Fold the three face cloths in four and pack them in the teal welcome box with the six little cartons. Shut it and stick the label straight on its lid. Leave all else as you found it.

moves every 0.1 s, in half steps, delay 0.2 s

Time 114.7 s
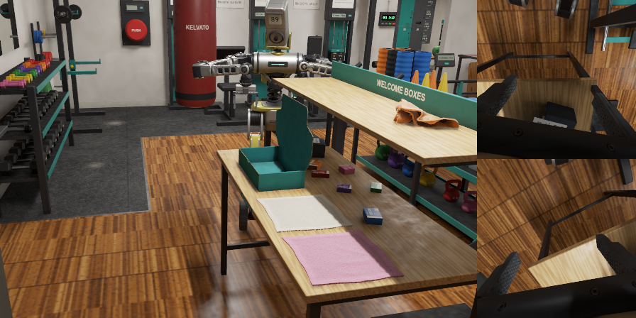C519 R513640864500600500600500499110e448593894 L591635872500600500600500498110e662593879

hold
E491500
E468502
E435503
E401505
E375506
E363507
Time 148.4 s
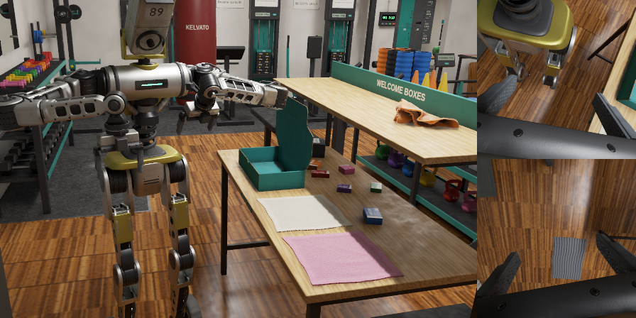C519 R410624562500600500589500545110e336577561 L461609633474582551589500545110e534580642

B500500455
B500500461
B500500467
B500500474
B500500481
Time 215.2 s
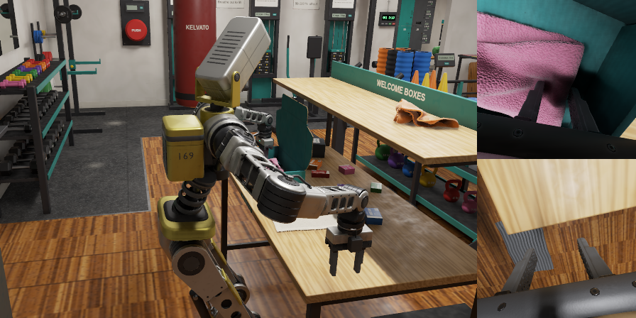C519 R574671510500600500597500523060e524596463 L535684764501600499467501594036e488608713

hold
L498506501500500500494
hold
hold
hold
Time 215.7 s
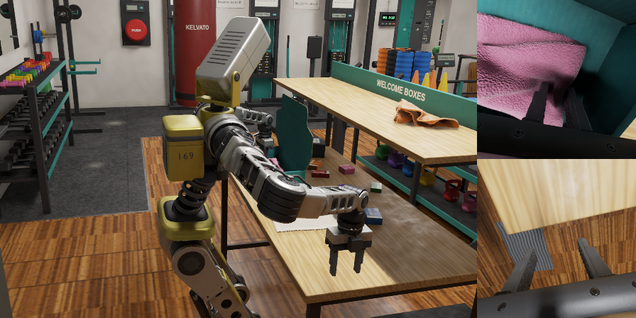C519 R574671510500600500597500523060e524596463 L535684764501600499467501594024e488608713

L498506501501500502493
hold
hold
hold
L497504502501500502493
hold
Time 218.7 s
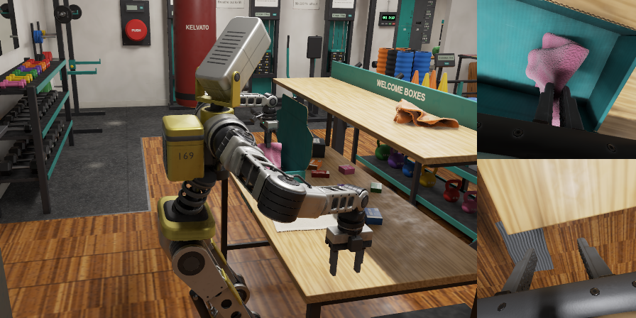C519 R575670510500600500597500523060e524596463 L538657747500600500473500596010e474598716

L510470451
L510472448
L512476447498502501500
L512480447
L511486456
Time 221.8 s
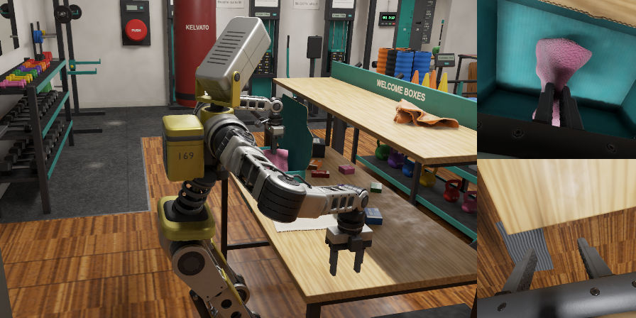C519 R575670510500600500597500523060e524596463 L543660728500600500477500597010e472598716

L488526543
L491526543
L491526540
L492526537e508500501
L492526535
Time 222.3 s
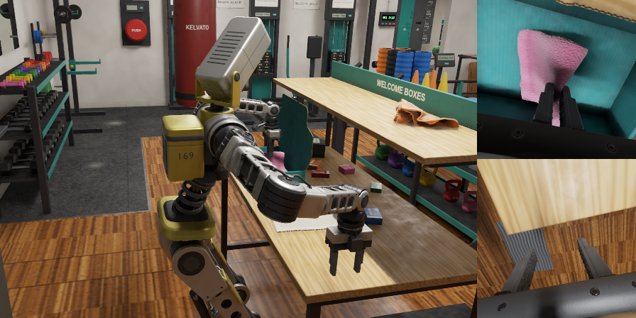C519 R575670510500600500597500523060e524596463 L540667739500600499477501597010e472599716

L492524535
L489526534
L492526535
L493524533
L492524535
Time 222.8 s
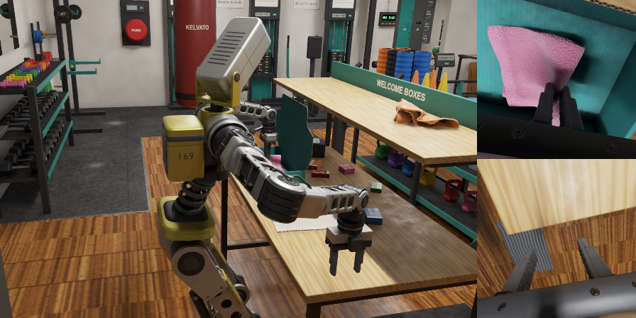C519 R575670510500600500597500523060e524596463 L538674748500600499477501597010e475600716

L492524535
L490524536
L492524535
L492522535
L494518528
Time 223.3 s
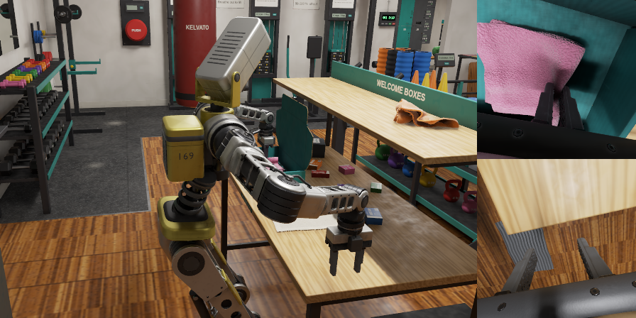C519 R575670510500600500597500523060e524596463 L535680758500600499477501597010e480604715

L495514519
L496508511
R500500500
hold
hold
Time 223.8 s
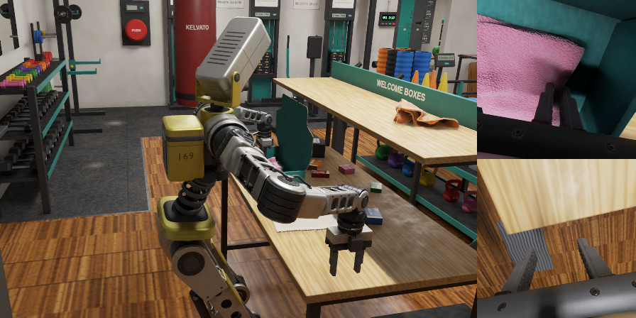C519 R575671510500600500597500523060e524596463 L534683763501600499477501597011e486607714

L500504503501500502509
hold
L500504503501500502514
hold
hold
R499500498 L502500499
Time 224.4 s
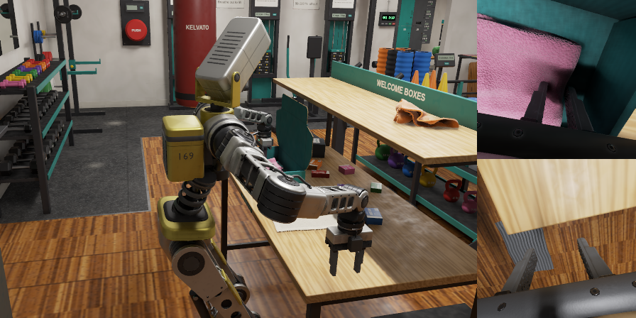C519 R575671510500600500597500523060e524596463 L534684763500600500477500597027e486607714

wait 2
R501500502 L500502500
hold
L498502501500500500516
L498500501
hold
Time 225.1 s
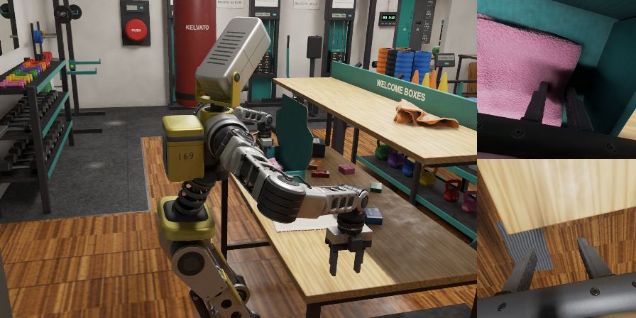C519 R574671510500600500597500523060e524596463 L534684763500600500477500597031e486607714

hold
L501496502500500500505
L500490503
L498476501
L498458501
L497446502500500500503
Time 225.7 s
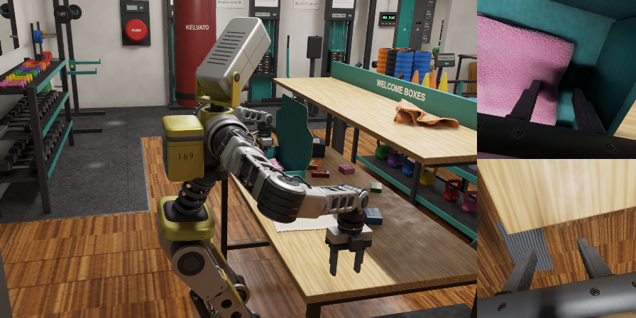C519 R575670510500600500597500523060e524596463 L534682764500600500477500597047e485606714

L496444501
L493444495500500500503
L489444483
L482442471500500500503
L476440460
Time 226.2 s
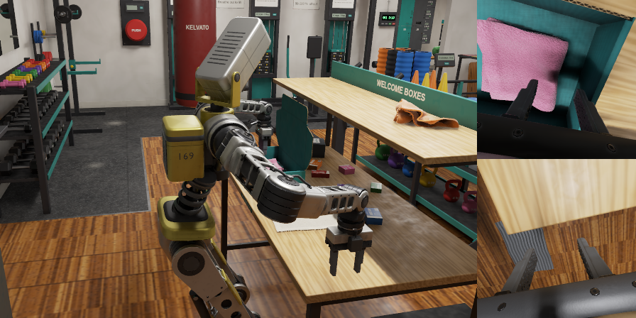C519 R575670510500600500597500523060e524596463 L533669764500600500477500597053e481602715

L470438450
L465434441
L467440442497500500504
L474454452
L485474468
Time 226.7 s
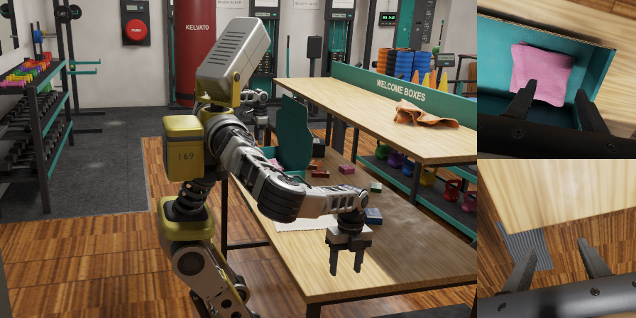C519 R575670510500600500597500523060e524596463 L525651751500600501477499597061e461593715

L493490488500500500500
hold
L500500500
hold
R499500511 L505500491500504500500
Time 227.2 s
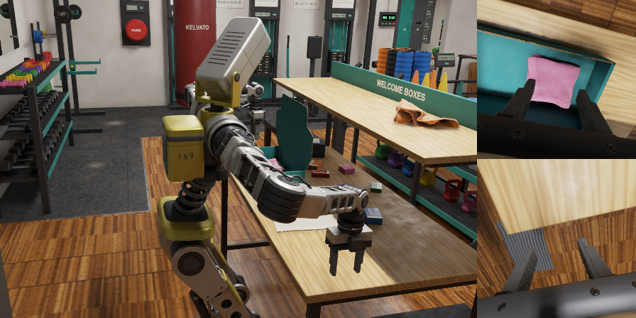C519 R575670510500600500597500523060e524596463 L522646745500600500477500597060e457592714

R499500534 L512500473500512500500
R499500557 L518502455500522500500
R499500575 L524502440500528500500
R498500584 L526502433498532501500
R497500587 L528504432498534501500
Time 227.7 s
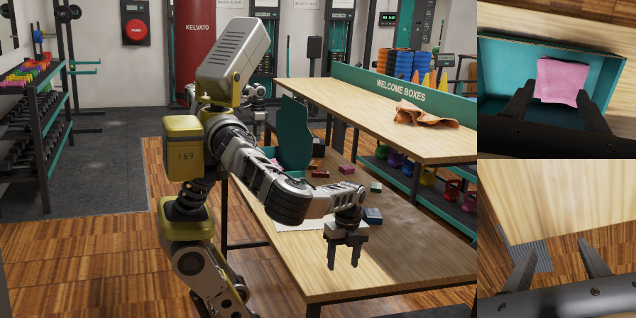C519 R574670518500600500597500523060e528598464 L525646738500600500488500599060e457591714

R498500584 L528504432500534500500
R497500582 L528504432500534500500
R497500579 L527506435500534500500
R497500579 L527508438497534500500
R498502578e553524557 L527508438497534500500
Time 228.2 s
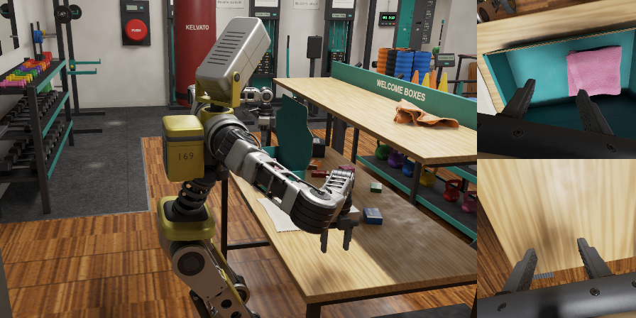C519 R573670541500600500597500523060e543608474 L532647720500600500519500598060e460592715

R497502577e550520560 L524508437500534500500
R497500574e545520559 L525508439500534500500
R496500572e540520560 L525510442500534500500
R496500572 L525510442500534500500e537506504
R497500569 L525512442500534500500e541502503
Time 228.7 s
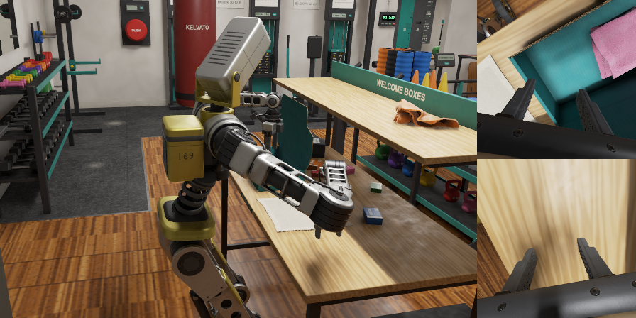C519 R573671561500600500597500523060e557614489 L539649703500600500549500587060e467595716

R498500568 L526512443499532498500e541504500
R497502567 L526514446499532498500e542516498
R496500565 L524514447500534500500e546514497
R497500564 L523516446498534501500
R497502564 L523518446500532500500
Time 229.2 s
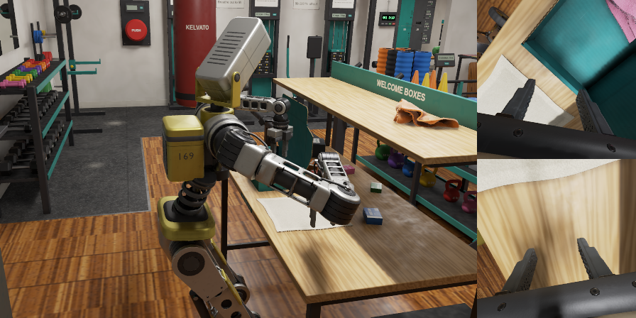C519 R572671580500600500597500523060e565618506 L546653688500600500573500568060e478598716

R497506567 L525526444500528500500
R495510568 L528538445500526500500
R497516569 L529552443499526498500
R497522567 L528560445499526498500
R496528559 L524566450500524500500
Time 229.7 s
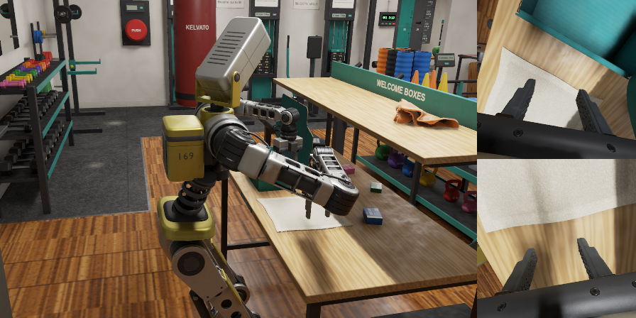C519 R571672597500600500597500523060e569621524 L553660674500600500589500545060e491602714

R496528547 L519566459500524500500
R498528532 L513562472500522500500
R499528518 L508554484500516500500
R499528508 L504550492
R500526503 L502542496
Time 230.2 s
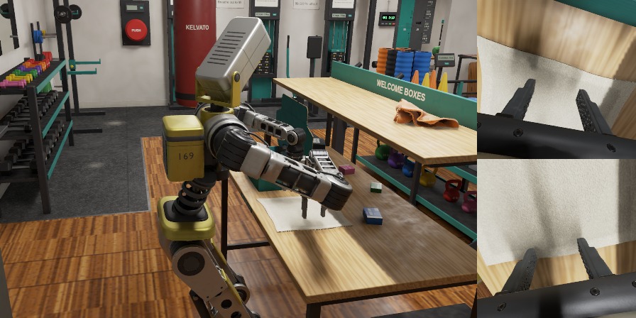C519 R570680610500600500597500523060e568624538 L558677663500600500597500525060e503611709

R498524501 L499532498
R500520500 L500524500
R500518500 L500518500
R500514500 L500512500
R500508500 L500506500
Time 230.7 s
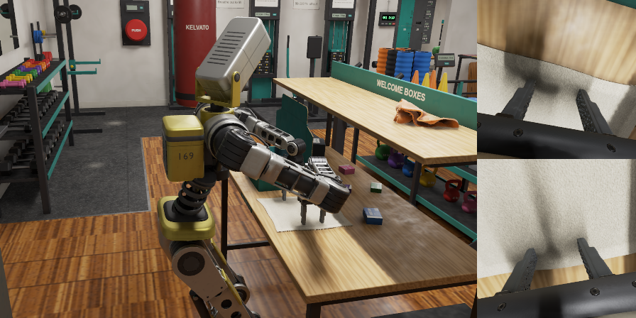C519 R570686611500600500597500523060e567627539 L558686662500600500597500523060e504615707

hold
hold
R500504500500500500493 L500504500500500500492
hold
hold
hold
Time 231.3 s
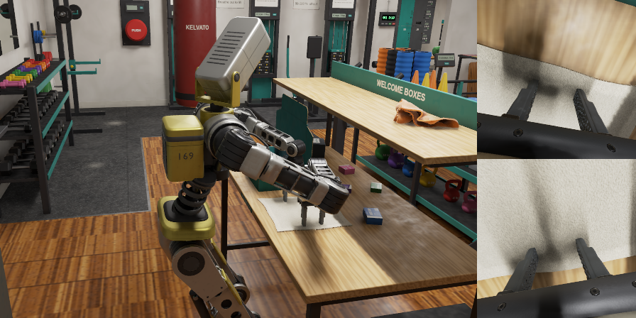C519 R570687611500600500597500523053e567627539 L558687662500600500597500523053e504616706

R500504497500502500492 L498506501498500501492
hold
hold
hold
R502504499497500500492 L498504501500500500492
hold
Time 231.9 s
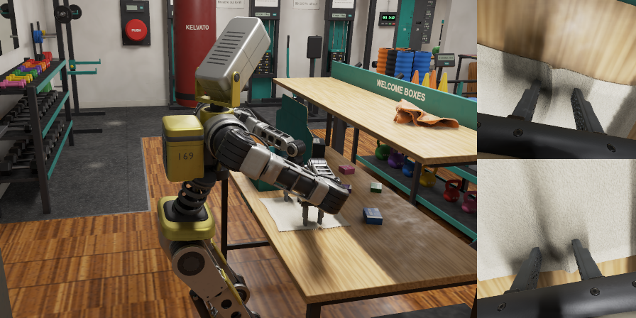C519 R570687611500600501597500523045e567627539 L558687662500600500597500523045e504616707

hold
R500504500500500500500
R500504500500500500493 L498506501501500502493
hold
hold
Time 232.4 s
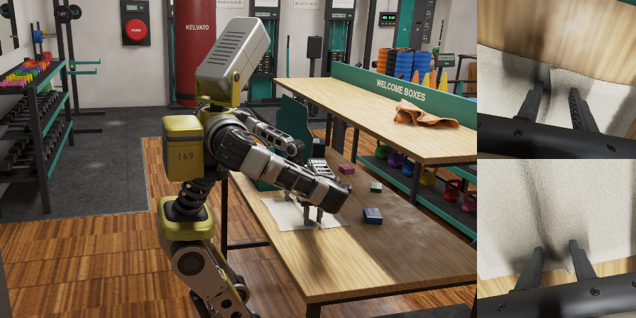C519 R570687611500600500597500523037e567627539 L558687662501600500597500523037e504616707

hold
R502504499500500500492 L498504501498500501492
hold
hold
hold
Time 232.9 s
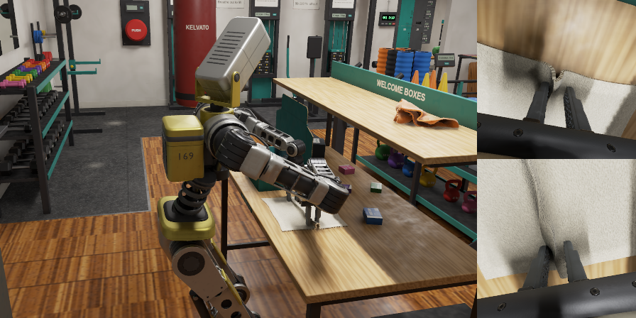C519 R570687611500600500597500523022e567627539 L558687662500600499597500523023e504616707

R500504497500500500492 L500506503500500500492
hold
L498504501
hold
R500504497498500501494 L498506501501500502493
hold
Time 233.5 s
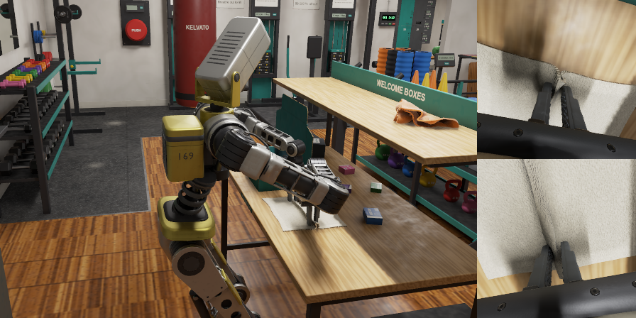C519 R570687611500600501597499523015e567627539 L558687662501600499597500523016e504616707

hold
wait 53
R499492496 L497492500
R497478493 L496478495e501486504
R494462489 L493462491e502478506
R492452486 L489452486500498500495
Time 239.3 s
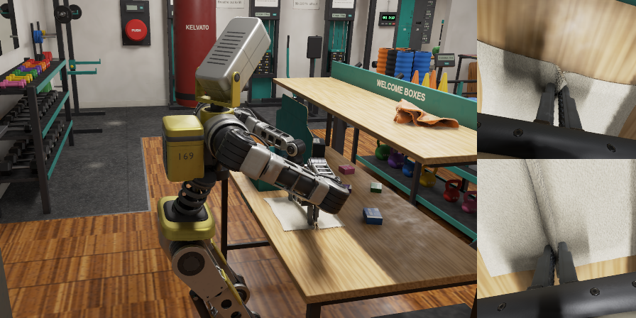C519 R570686610500600500597500523008e567627539 L558686662500600500597500523008e504615707

R488450484 L485450484
R485450484 L485450484500500500500
R483452482 L483452482
R481454479 L482454481
R477454477 L477454477
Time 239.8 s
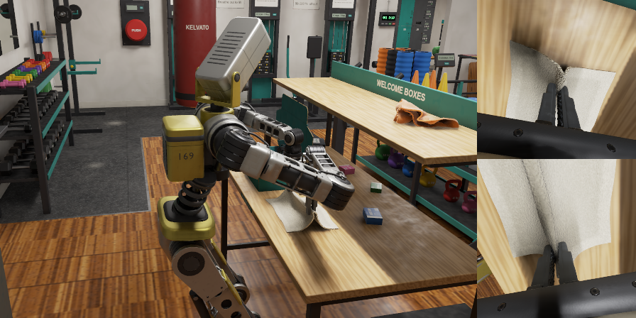C519 R566673607500600500597500523008e569623535 L555673658500600500597500523005e504611708

R470452475 L470452475
R465450472e511468481 L463450470
R459450468e512460480 L459450468
R461456470e512454483 L461454470
R465462472e509460485 L466462473
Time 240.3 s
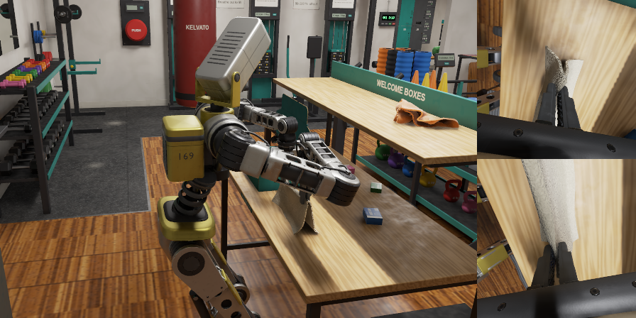C519 R559660600500600500597500523008e571617530 L547660651500600500597500523005e504607709

R475476479e506472488 L478476479
R486492486e501490492 L488492484
R498510491 L497510490500500503500
R505524493500500503495 L503526495
R510534497498500504500 L509534498500500503500
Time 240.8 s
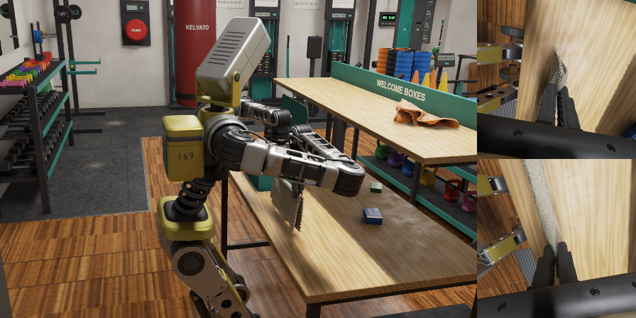C519 R552654594500600500597500523008e573609526 L540653645500600500597500523005e506604709

R512536498498500504500 L512534498500500503500
R516534500499500506500 L517534502498500504500
R522530503498500507500 L521532504498500507500
R528530506498500507500 L528530506498500507500
R532530508498500507500 L532530508498500507500
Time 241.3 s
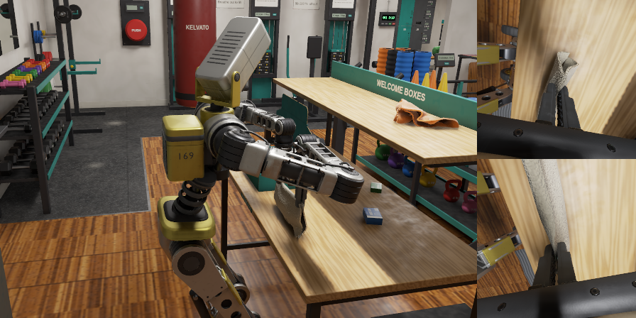C519 R555662594496600499597504523006e572613524 L544662645496600499597504523005e507608707

R535530508498500507500 L533530509499500508500
R536530510499500508500 L535530508499500508500
R535528508499500508500 L536528510498500507500
R535528508498500507500 L533528509498500507500
R532528508498500507500 L533528509499500508500
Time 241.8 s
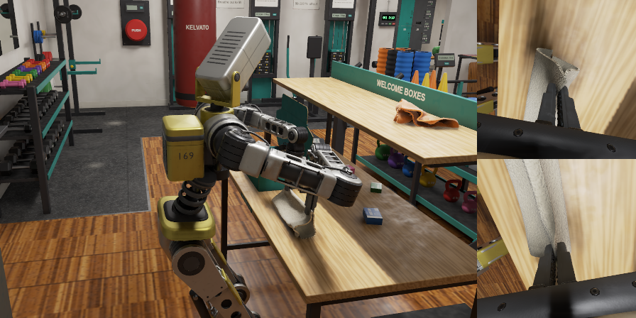C519 R564670596488599497597512523005e571616525 L552670647488599497597512523005e512611704

R532528508499500508500 L532528508499500508500
R532526508499500511500 L532526508497498510500
R532524508497500510500 L532526508497498510500
R532524508497500510500 L532526508497500510500
R532526508497500510500 L532524508497500510500
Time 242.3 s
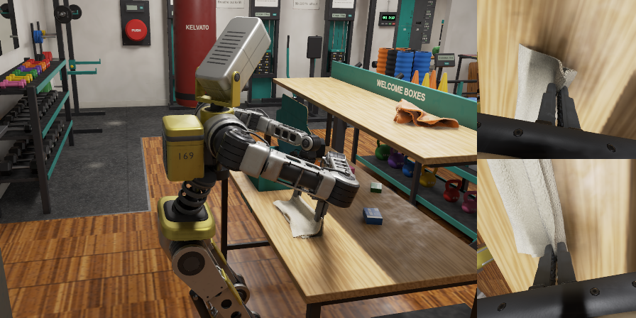C519 R573678598480598495595520523005e571618529 L561677649480598495595520523005e517615699

R532526508497500510500 L532524508497500510500
R531524506497500510500 L532524508497500510500
R527518504499500508500 L525520506499500508500
R518512503499500506500 L518512503499500506500
L510506503
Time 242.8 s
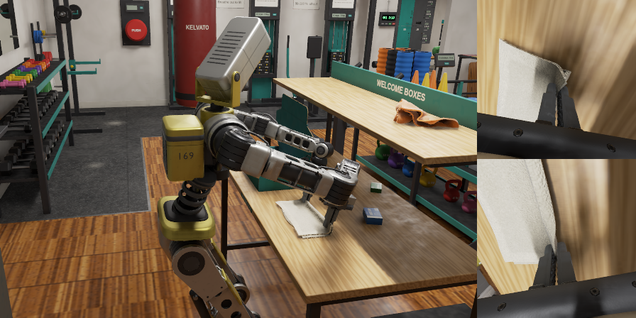C519 R581684600471596493593529522005e570620537 L570684651471596493593529522005e524618692

R503502500
hold
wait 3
R500500500500500500510 L498500501500500500510
R500500500500500500505 L500500500500500500506
L500500500
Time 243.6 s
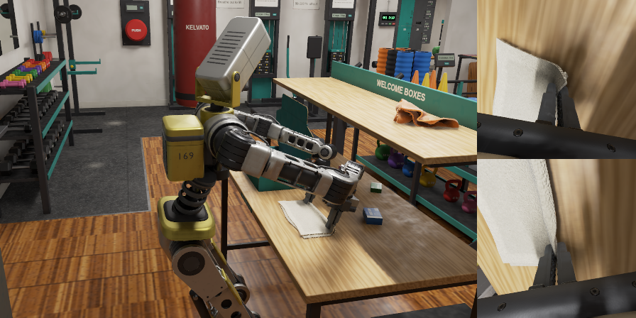C519 R583685600470595493593531522005e570620540 L571685651470595492593531522005e526618690

hold
L500500500500500500497
hold
R501498502500500500518 L500500500500500500521
R501496502 L501498502
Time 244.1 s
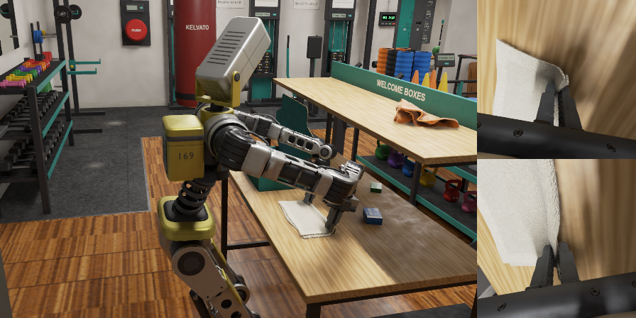C519 R583685600470595493593531522010e570620540 L571685651470595492593531522008e526618690

R503494500500500500530 L503494500500500500533
R503492500 L503492500
R507482499500500497507 L507480499502500496507e504484505
R513464500501500492500 L514462502503500490500
R516452500503500488505 L517452502503498488505
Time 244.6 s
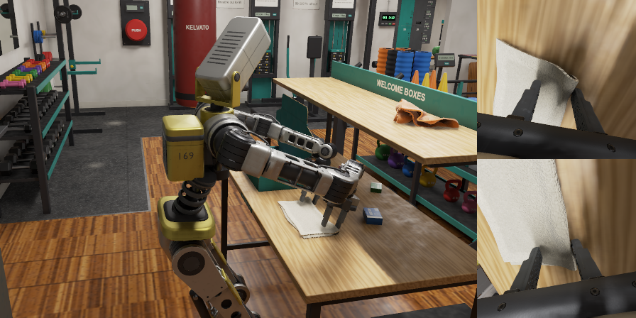C519 R584684601470595493593531522044e570620540 L572684652470595492593531522045e526618690

R514450502503500488500 L513454500504494489500
R507458497503500488500 L509460498505486491504
R503464490503500490500 L506468498504476492500
R499466483502500493500 L501474494505470493503
R497468474501500492500 L498476491505470493500
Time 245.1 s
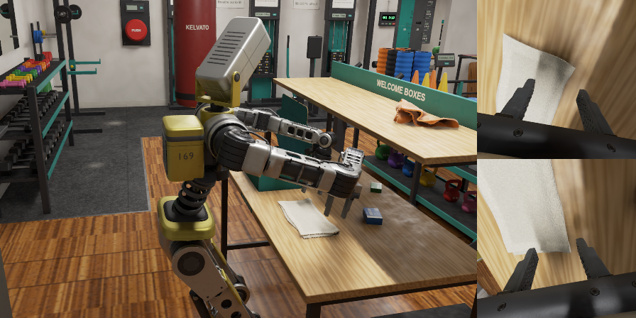C519 R587673600480598495595521523056e572614536 L575673652479598495594521528061e525612693

R494470464503500490500 L498476488507470492504
R491472456503500490500 L497478487507470492500
R487474449502500493503 L495480484505468493503
R485478443502500493500 L492482481505468493500
R482480435501500492500 L489484480505470493504e498492504
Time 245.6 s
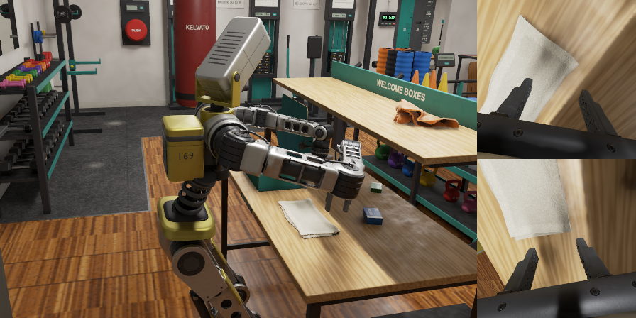C519 R585664591489599497597511523058e572609521 L575666649489599495582512556071e523610696

R478482428501500492500 L487488477504470492500e498492504
R476484422502500493500 L483490475504470492503
R472490417502500493500 L480492472505470493500
R472494423501500494500 L480494475505472493500
R477498439499500496500 L484498480503480495500
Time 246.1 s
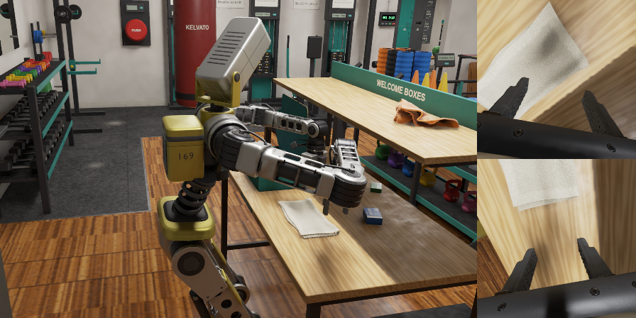C519 R580659575496600499597504523059e568607504 L572663643496600497565505575078e523609696

R486498463500500497500 L488500489502488499500
R493500485
R498500497 L500502500500498500503
hold
hold
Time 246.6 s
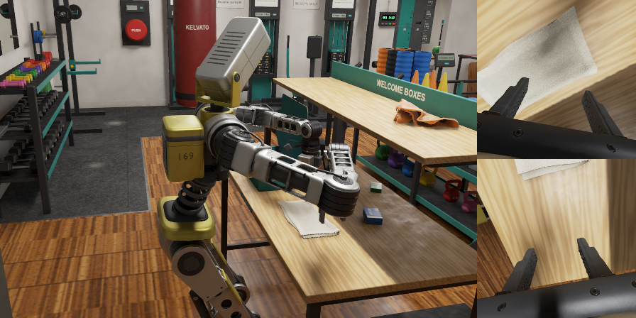C519 R575658561500600500597500523059e560606490 L568662639500600500553500585078e523610696

hold
hold
L498502491500492500500
L498508484500482500500
L495514478500474500500
L494516477500470500500
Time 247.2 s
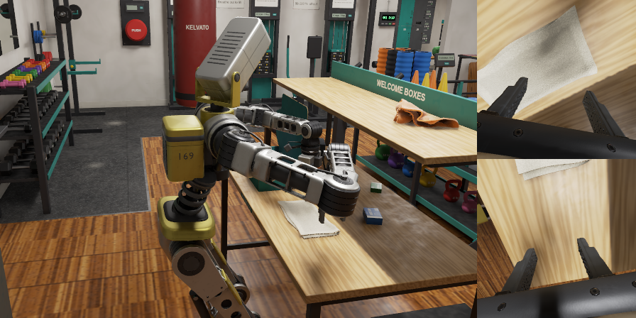C519 R575658561500600500597500523059e560606491 L568662639500600500550500586081e523610696

L496520475500468500500
L494524477500466500500
L497526480500466500500
L496528483500468500500
L498530484500468500500
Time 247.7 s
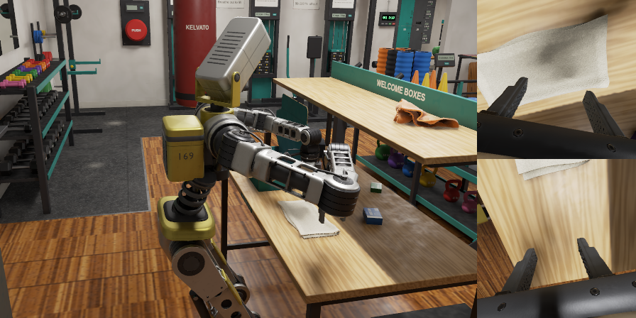C519 R575658561500600500597500523059e560606491 L567667633500600500525500597081e526614692

L498532484500466500500
L497532487500466500500
L497534490500468500500e499514493
L499538493500472500500
L498542494500478500500
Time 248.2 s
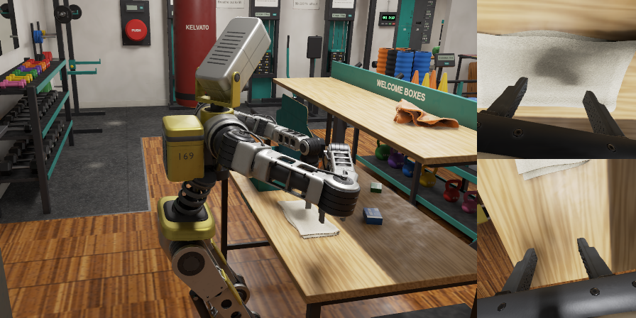C519 R575658561500600500597500523059e560606491 L566675628500600500494500600081e526620689

L498536497500488500500
L500528500500494500500
L500522500
L500516500
L500508500500500500497
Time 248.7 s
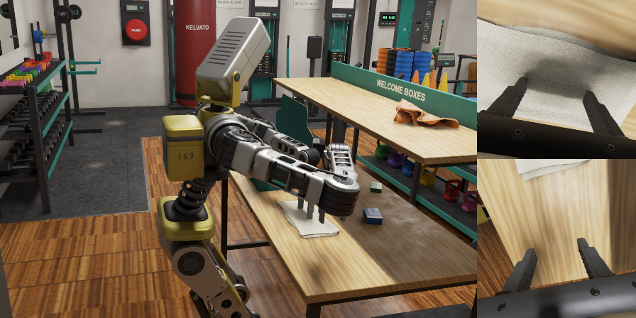C519 R575658561500600500597500523059e560606491 L566685627500600500477500597081e526624687

L500506500
hold
L500506500
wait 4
L500506500500500500492
hold
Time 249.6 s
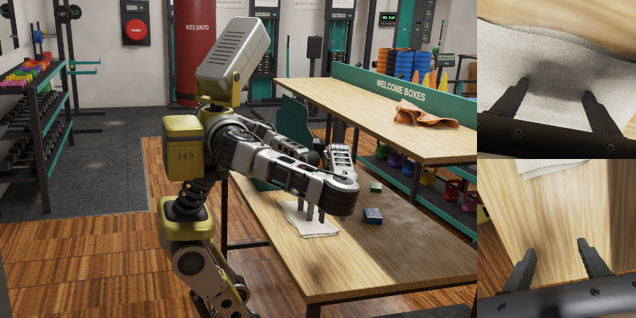C519 R575658561500600500597500523059e560606491 L566686627500600500477500597079e525625686

hold
hold
L498506501500500500490
L498506501500500500490
hold
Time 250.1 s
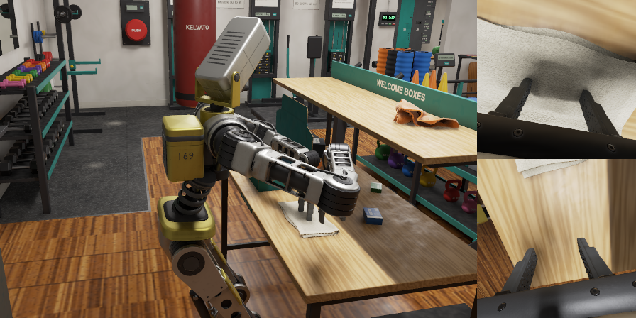C519 R575658561500600500597500523059e560606491 L566686627500600500476500597061e525625686

hold
L498506501500502500492
hold
hold
hold
L498506501500500503490
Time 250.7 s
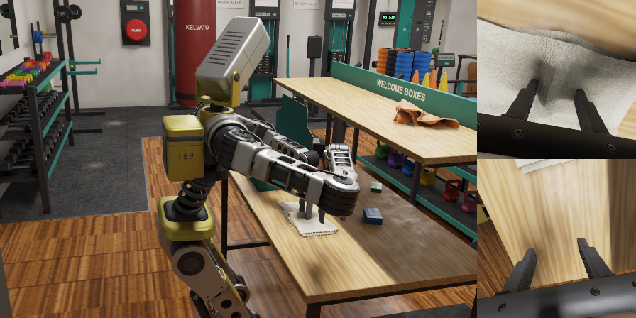C519 R575658561500600500597500523059e560606491 L566686627501600500477500597054e525625687

hold
L500506500500500500500
hold
L498506501500500500490
hold
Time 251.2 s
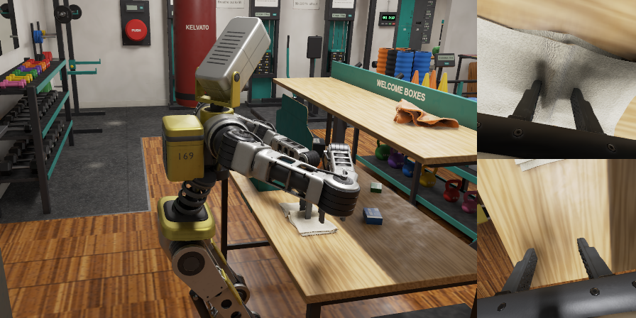C519 R575658561500600500597500523059e560606491 L566686627500600500477500597044e525625687

hold
hold
L498506501500500500492
hold
hold
hold
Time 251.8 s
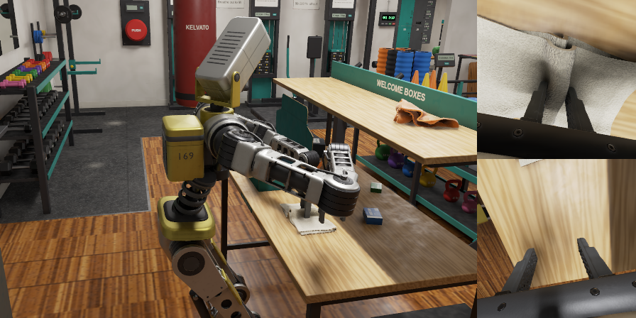C519 R575658561500600500597500523059e560606491 L566686627501600500477501597027e525625687

L498506501501500502490
hold
hold
hold
L498506501500500500491
hold
